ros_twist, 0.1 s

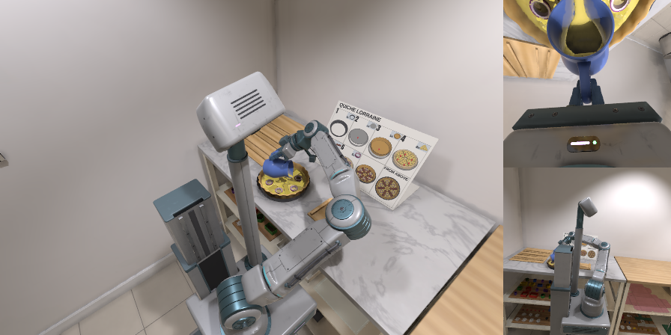R -292 437 152, -66 -37 -65, 49 -87 0, 13. Base. Camera 358 -87 820, -64 40 -65, 60 79 -10

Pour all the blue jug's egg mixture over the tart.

twist: {linear: {x: 0.000, y: 0.000, z: 0.000}, angular: {x: 0.00, y: 0.00, z: 0.00}}
gripper: {position: 0.000}
cmd_vel: {linear: {x: 0.000, y: 0.000}, angular: {z: 0.00}}
